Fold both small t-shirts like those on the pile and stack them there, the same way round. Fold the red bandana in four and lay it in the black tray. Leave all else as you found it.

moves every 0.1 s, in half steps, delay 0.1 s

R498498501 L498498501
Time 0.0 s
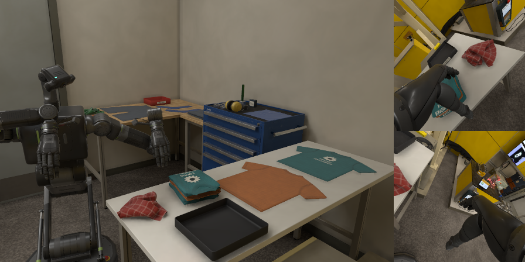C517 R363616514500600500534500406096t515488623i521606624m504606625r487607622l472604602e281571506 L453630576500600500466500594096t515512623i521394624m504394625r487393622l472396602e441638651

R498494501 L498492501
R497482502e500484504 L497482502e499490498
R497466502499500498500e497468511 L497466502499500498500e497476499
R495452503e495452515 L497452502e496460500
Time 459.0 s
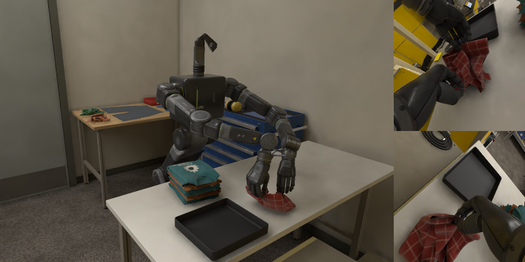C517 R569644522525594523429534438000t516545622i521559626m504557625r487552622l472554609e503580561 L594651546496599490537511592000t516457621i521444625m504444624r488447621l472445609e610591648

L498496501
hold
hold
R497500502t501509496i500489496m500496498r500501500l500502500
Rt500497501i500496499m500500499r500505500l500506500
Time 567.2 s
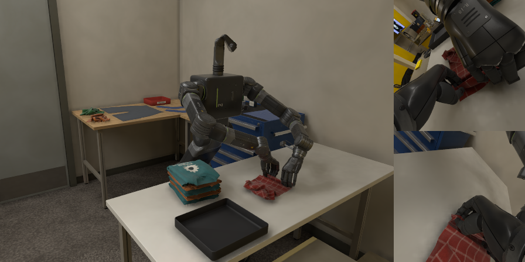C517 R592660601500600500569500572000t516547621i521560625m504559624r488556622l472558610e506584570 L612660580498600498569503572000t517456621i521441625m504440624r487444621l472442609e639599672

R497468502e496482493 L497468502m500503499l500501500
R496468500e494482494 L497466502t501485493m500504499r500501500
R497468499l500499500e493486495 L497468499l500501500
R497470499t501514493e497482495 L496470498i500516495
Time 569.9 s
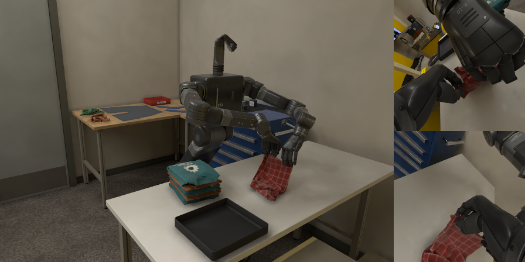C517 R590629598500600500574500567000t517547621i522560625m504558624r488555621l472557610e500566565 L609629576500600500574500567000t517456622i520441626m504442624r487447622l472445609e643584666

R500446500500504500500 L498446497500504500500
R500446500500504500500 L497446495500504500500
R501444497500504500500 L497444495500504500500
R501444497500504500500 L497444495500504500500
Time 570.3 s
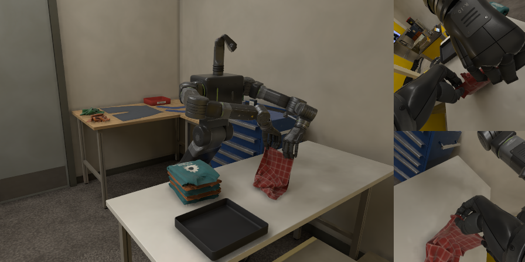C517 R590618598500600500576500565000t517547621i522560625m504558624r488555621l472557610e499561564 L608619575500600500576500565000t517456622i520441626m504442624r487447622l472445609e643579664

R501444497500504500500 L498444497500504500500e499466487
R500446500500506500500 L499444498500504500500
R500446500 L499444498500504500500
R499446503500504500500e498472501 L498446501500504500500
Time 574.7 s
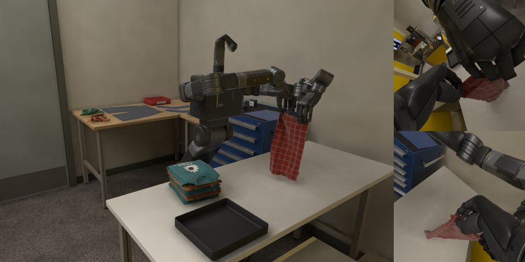C517 R606579608500600500581500559000t516547621i522560625m504559624r488555621l472557610e514539571 L623582584500600500581500559000t517456622i520441626m504442624r487447622l472445609e648561668

R461520476 L463520475
R461520476 L461520476
R463520475 L464522477e486502480
R464520477 L466522478e485502478
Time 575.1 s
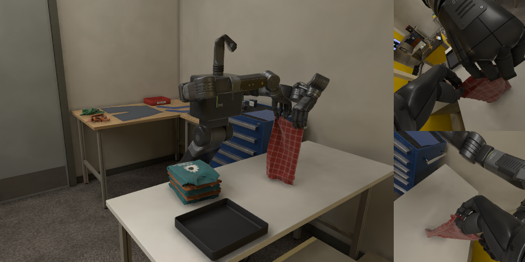C517 R599584603500600500581500559000t516547621i522560625m504559624r488555621l472557610e506542568 L616587579500600501581500559000t517456622i520441626m504442624r487447622l472445609e645563664

R465520479 L469518478
R465520479 L466520478
R465520479e466512492 L466520478
R466520478e464510493 L465520479
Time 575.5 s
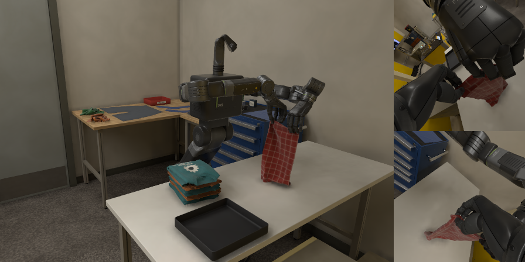C517 R592588598500600500581500559000t516547621i522560625m504559624r488555621l472557610e499545566 L610591575500600501581500559000t517456622i520441626m504442624r487447622l472445609e642564659

R467522479e462510494 L468520481
R467526479 L470524480
R468526481 L471528482
R469526483 L471528482
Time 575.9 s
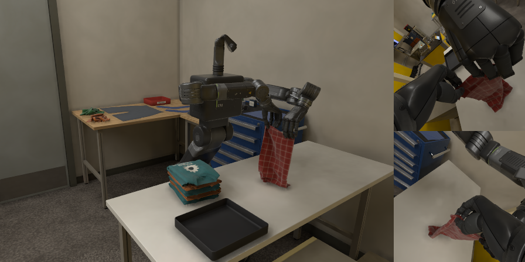C517 R587593594500600501581500559000t516547621i522560625m504559624r488555621l472557610e493547565 L604596571500600501581500559000t517456622i520441626m504442624r487447622l472445609e639566657

R471530482 L474530483
R471532482 L474530483
R472532484 L474530483
R472530484 L473530485
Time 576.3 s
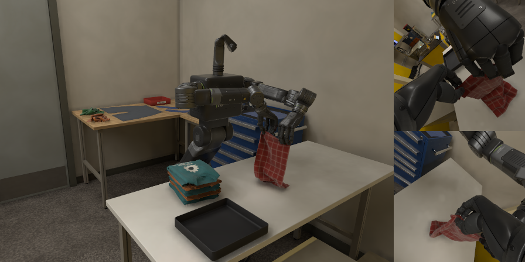C517 R580600589500600501581500559000t516547621i522560625m504559624r488555621l472557610e486552564 L598603566500600501581500559000t517456622i520441626m504442624r487447622l472445609e635569652

R472532484 L475530484
R474532483 L475530484
R475530484 L475530484
R476530486 L475530484
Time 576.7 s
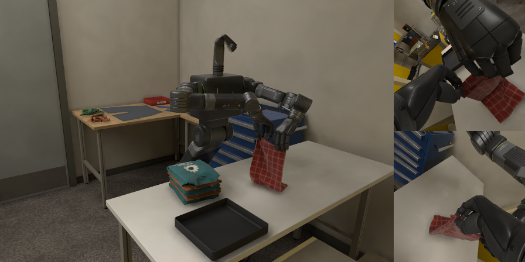C517 R575607585500600501581500559000t516547621i522560625m504559624r488555621l472557610e480556564 L593609563500600501581500559000t517456622i520441626m504442624r487447622l472445609e631572649

R476530486e476510502 L476528486
R476530486 L478528485
R475528484 L479528487
R476528486 L479528487
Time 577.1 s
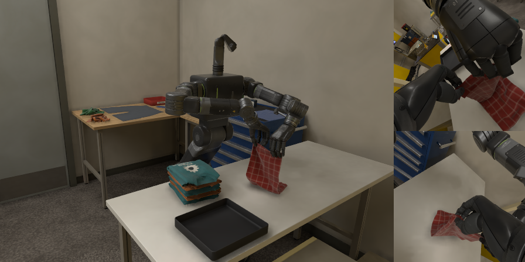C517 R570613582500600501581500559000t516547621i522560625m504559624r488555621l472557610e475559565 L588616559500600501581500559000t517456622i520441626m504442624r487447622l472445609e626575646

R479528487 L479528487
R479526487 L479526487
R479526487 L480526489
R479524487 L480524489e476502486
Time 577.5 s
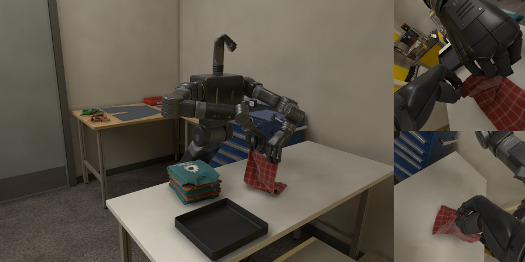C517 R566619579500600501581500559000t516547621i522560625m504559624r488555621l472557610e471562565 L584621556500600500581500559000t517456622i520441626m504442624r487447622l472445609e621577643

R481524490 L481524488e478494485
R482524489 L482520489e479490484
R482524489 L483522491e480492486
R482520489 L483520491e478494485
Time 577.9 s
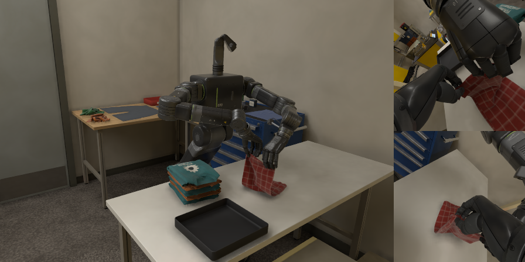C517 R562624576500600501581500559000t516547621i522560625m504559624r488555621l472557610e468564566 L580626553500600501581500559000t517456622i520441626m504442624r487447622l472445609e617576641

R483520491 L485520490e476498486
R483518491 L483516491
R484518493 L486516492
R486516492 L487516494
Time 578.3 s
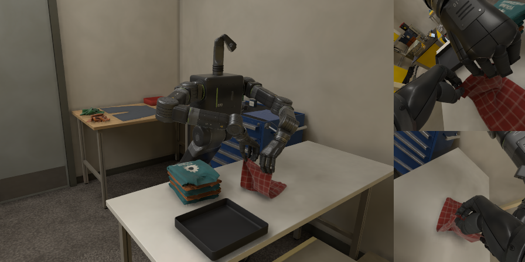C517 R558628573500600500581500559000t516547621i522560625m504559624r488555621l472557610e466566567 L577630551500600500581500559000t517456622i520441626m504442624r487447622l472445609e613576638

R488514495 L490514494
R492508498 L492508498
hold
hold
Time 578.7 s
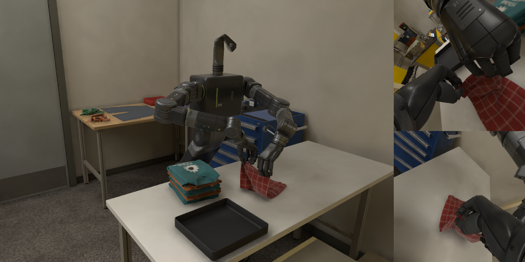C517 R557631572500600501581500559000t516547621i522560625m504559624r488555621l472557610e465567567 L575633550500600500581500559000t517456622i520441626m504442624r487447622l472445609e610577637

hold
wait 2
R503496505 L502498503
L505498504
hold
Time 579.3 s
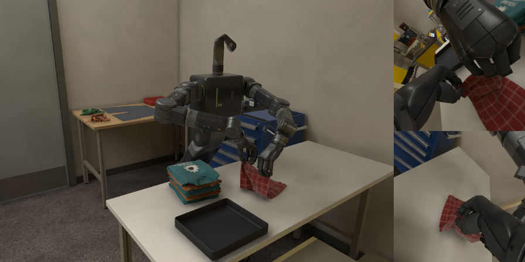C517 R557630572500600500581500559000t516547621i522560625m504559624r488555621l472557610e465567567 L576633550500600500581500559000t517456622i520441626m504442624r487447622l472445609e610577638

L502496503
hold
hold
L499498503499502498500
hold
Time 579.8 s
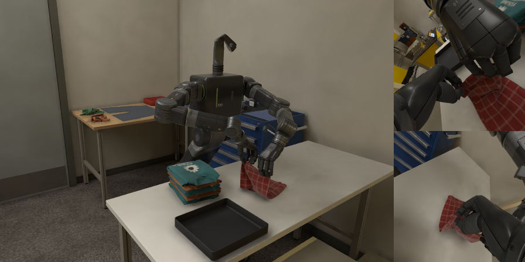C517 R557630572500600500581500559000t516547621i522560625m504559624r488555621l472557610e465567567 L576633550500600500581500559000t517456622i520441626m504442624r487447622l472445609e610577638

R501498502 L502498503500500500500
R505498501500498500500 L509496504500496500500
R511498503500496500500 L515496505500494500500
R515498503500492500500 L519494505498492501500
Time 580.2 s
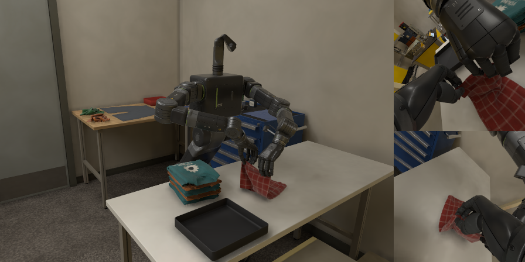C517 R558631572500600501580500560000t516547621i522560625m504559624r488555621l472557610e466567567 L577633550501600500580499560000t517456622i520441626m504442624r487447622l472445609e612577638

R516498504498490501500 L520496507498490501500
R517496506498490501500 L523496508500490500500
R520496507499490498500 L525498511500490500500
R520498511499490498500e527498494 L526496513500490500500
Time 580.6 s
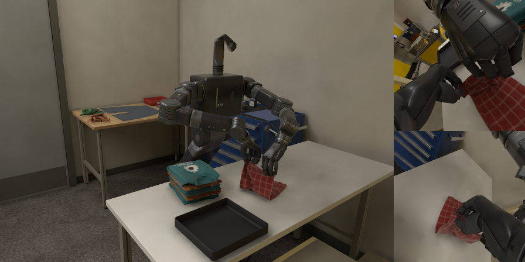C517 R562630573500600500576500565000t516547621i522560625m504559624r488555621l472557610e471568566 L581632551500600500576500565000t517456622i520441626m504442624r487447622l472445609e616577640

R522500515498490501500 L527498519498490501500
R525502523498490504500 L527500524498490501500
R526506529498488504500 L529504530497490502500
R526510533497488502500 L526506533498490504500e545502534
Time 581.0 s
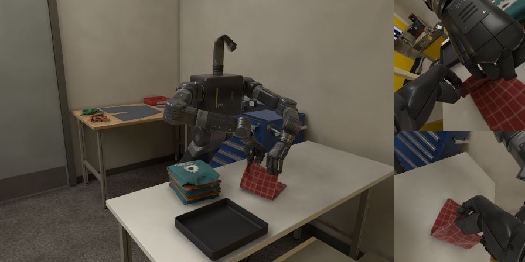C517 R566631576499600499571502571000t516547621i522560625m504559624r488555621l472557610e477568565 L587633555499600499571501570000t517456622i520441626m504442624r487447622l472445609e624579646

R524510534497490502500 L525506536498490504500
R523512533497492502500 L524506534497492502500
R521514529 L525510532498494501500
R520518527498496501500 L523514528498496501500
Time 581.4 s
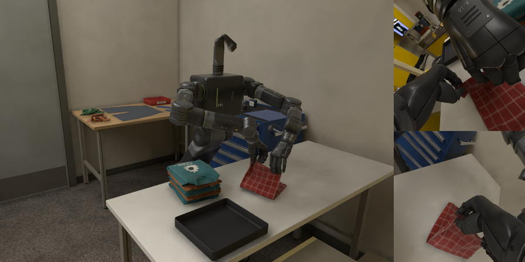C517 R571634582497600497566504575000t516547621i522560625m504559624r488555621l472557610e483569564 L591635561498600497567504574000t517456622i520441626m504442624r487447622l472445609e633579653

R520522527498498501500 L523520528499496503500
R520524527497498502500 L521524529498498504500
R519524526497498502500 L522524527497498502500
R518524524e526506501 L519524526498498501500
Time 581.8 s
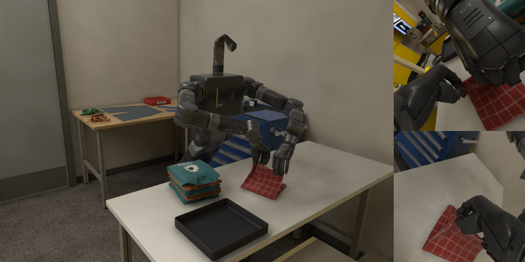C517 R575639587496600495565506576000t516547621i522560625m504559624r488555621l472557610e489571565 L596639566496600495565506576000t516456622i520441626m504442624r487447622l472445609e637583659

R516524521498498501500 L518524524498498501500
R514524520 L515524522498498501500
R513524518 L515524519
R512524516 L513522518
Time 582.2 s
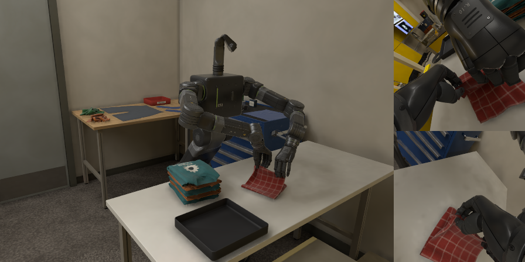C517 R578645590495600495564507576000t516547621i522560625m504559624r488555621l472557610e493573565 L599645570496600494564507576000t516456622i520441626m504442624r487447622l472445609e640586663

R511522515 L512522516
R508522514 L509522516
R507522512 L510522513
R506520510 L509520511
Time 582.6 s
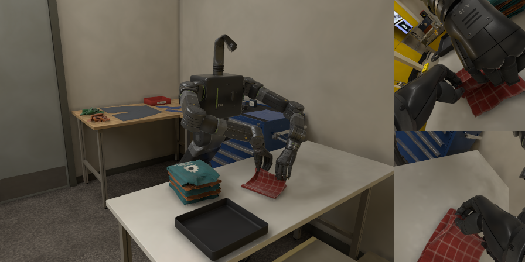C517 R580649593496600494564507576000t516547621i522560625m504558624r488555621l472557610e496576566 L601649573496600494564507576000t516456622i520441626m504442624r487447622l472445609e640588666

R506516510 L505518509
R504510507 L503510505
hold
R498498501
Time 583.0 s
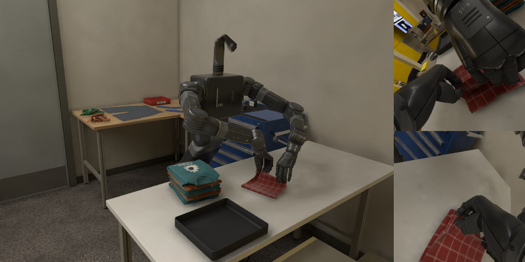C517 R581652594496600495564507576000t516547621i522559625m504559624r488555621l472557610e497578566 L602652574496600494564507576000t516456622i520441626m504442624r487447622l472445609e640590667

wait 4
R498498501
L498498501
hold
hold
hold
R495500503502500499500 L498498504502500499500
R493502504502498499500 L494500506e500492496
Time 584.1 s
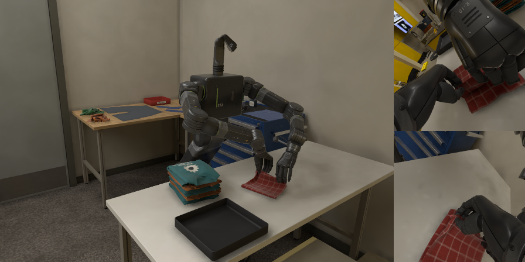C517 R581652594496600495564507576000t516547621i522559625m504559624r488555621l472557610e497578566 L602652574496600495564507576000t516456622i520441626m504442624r487447622l472445609e640590667

R491504505503498498500 L491502505503498498500
R490502506503498498500 L492504507
R489504504503498498500 L491504508503498498500
R491502505t501513494 L493502508
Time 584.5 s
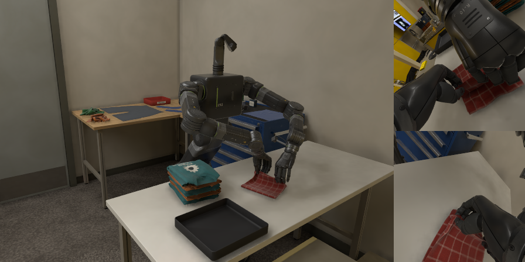C517 R579653594497600497563504577000t516547621i522560625m504558624r488555621l472557610e495579566 L601653575497600497563504577000t516456622i520441626m504442624r487447622l472445609e640589666

Rt501511495i498489496 L496500505501498497500t501488495i500514495m500504499r500499500l500499500
R499500503499500498500t501510496m501496499 Lt499501500i501505498m500501500r500495500l500495500
Rt500505498i499492497m501498499r500501500l500502500 L500500504500500500500t499510502i501500499m500498501r500492500l500494500
R500500504t500494502i500497499m500501500r500504500l500505500 L503500505t498510502r500494500l500494500
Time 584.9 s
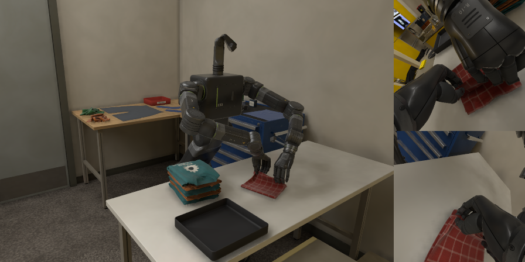C517 R578654595498600497563504578000t516547621i521560625m504558625r488555621l472557610e494580567 L600654575498600497563503578002t516459623i521443625m504442625r487443622l472441609e640588666

R501498506t499485503i500503500m500504500r500508500l500508500 L504500507t499513502i500494500m500495501r500494500l500493500
R504500507t499485504i500502501m500503501r500506500l500505500 L504500507t500505501i500497500m500498500r500497500l500496500
R504500507t499486502i500507501m500506501r500507500l500507500 L503500510t500506500i500494500m500495500r500494500l500494500
R504500507t500495500i500503500m500503500r500503500l500503500 L503500510t500501500i500498500m500498500r500498500l500498500
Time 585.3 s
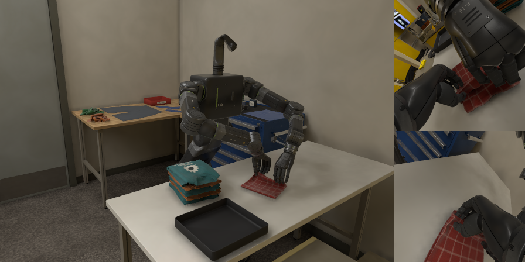C517 R579654595498600497563504578017t515531625i521563626m504563625r488563621l472565610e495580567 L601654576498600497563503578017t515469625i521438625m504437625r487437622l472435609e641589667

R505500509t500494500i500506500m500506500r500506500l500506500 L504498507t500506500i500494500m500494500r500494500l500494500
R505500509t500499500i500501500m500501500r500501500l500501500 L504498507t500502500i500498500m500498500r500498500l500498500
R504500507t500494500i500506500m500506500r500506500l500506500 L504498507t500506500i500493500m500494500r500494500l501494500
R503500505t500498500i500502500m500502500r500502500l500502500e506496499 L504500507t500502500i500498500m500498500r500498500l501498500
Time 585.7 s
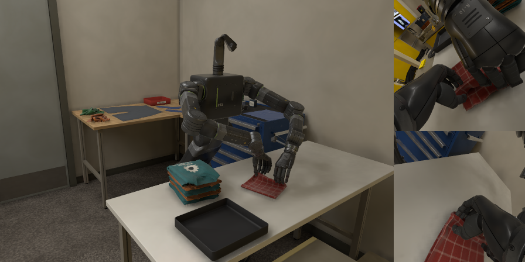C517 R580654597498600497563504578026t515526624i521567626m504567625r488568621l472570610e496580567 L602654578498600497563503578027t515474625i521432625m504432625r487432622l472430609e642589669

R502500508t500493500i500507500m500507500r500507500l500507499e509496499 L504500507t500507500i500494500m500494500r500494500l500494500
R502498508t500498500i500502500m500502500r500502500l500502500 L504498507t500502500i500499500m500498500r500498500l500498500
R504492507t500495500i500505500m500505500r500505500l500505500 L504492507t500505500i500495500m500495500r500495500l500495500
R504486507t501498500i500502500m500502500r500502500l500502500 L502486508t500502500i500498500m500498500r500498500l500498500
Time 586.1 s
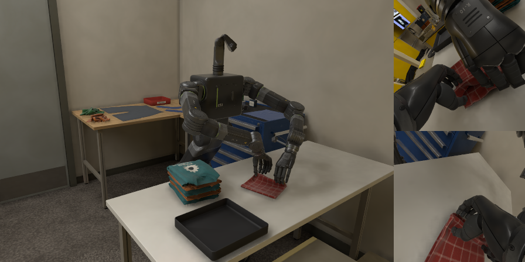C517 R581654598498600497563504578036t514521624i521573626m504573625r488573621l472575609e497579567 L603654579498600497563503578036t515479625i521428625m504427625r487427622l473425609e643589670

R503478505t501496500i500503500m500503500r500503500l500503500 L501480506t500504500i500496500m500497500r500497500l500497500
R500474504 L502474503t500502500i500498500
R498472501t500498500i500502500m500502500r500502500l500502500 L499472503t500502500i500498500m500498500r500498500l500498500
R497470499m500501500 L497468499
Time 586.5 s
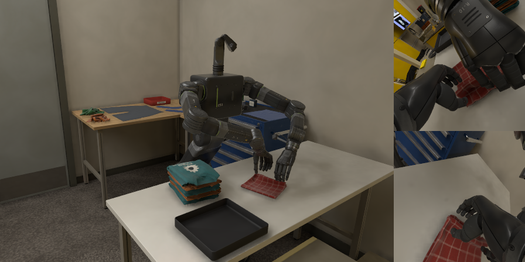C517 R581650598498600497563504578043t515518624i521576626m504576625r488576621l472578609e497577566 L604650579498600497563503578043t515482625i521424625m504424625r487424622l472422610e644587671

R495468496 L493468495
R492468493 L491466492
R490468490 L487470489
R490474490 L490474490
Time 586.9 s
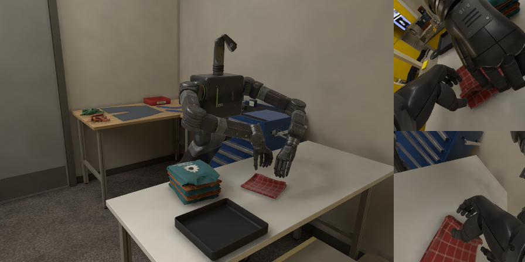C517 R580644597498600497563504578044t515518624i521576626m504576625r488577621l472579609e495574565 L602644578498600497563503578044t515482625i521424625m504424625r487423622l472421610e644584669

R492484493 L494482494
hold
hold
hold
R493498492502500499500t500499500 L491500492e494494485
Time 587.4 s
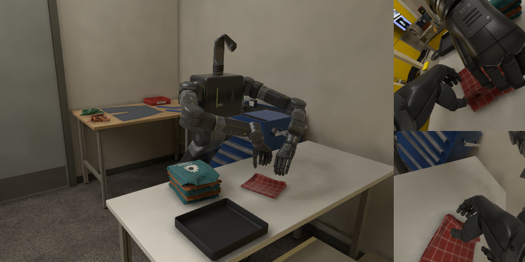C517 R579642596498600497563504578044t515518624i521576626m504576625r488577621l472579609e493574565 L602642577498600497563503578044t515482625i521424625m504424625r487423622l472421610e644583668

R483498482i500501500m500501500r500501500l500501500e483498498 L485500481502500499500t500501500i500499500m500499500r500499500l500499500
R476500474503502498500e474498499 L479500471
R474502471502502496500t500499500m500501500 L478500469501502497500t500502500i500499500m500499500
R473506469505502497500t500499500 L475504468501502497500
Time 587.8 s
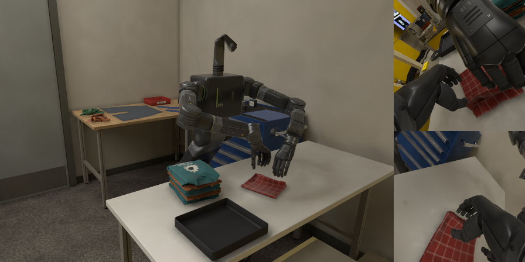C517 R576642591500600499564501577045t515517624i521577626m504577625r488578621l472580609e489574565 L598643572498600498563502577046t514483625i521423625m504423625r487422622l472420610e640582662

R470508469505500497500t500498500i500501500m500501500r500501500l500501500 L476508466501502497500i500499500m500499500r500499500l500499500
R471508466504500495500t500499500 L475510464502502499500
R471512466504502495500 L475510464502502499500
R471514466 L473512465502500496500
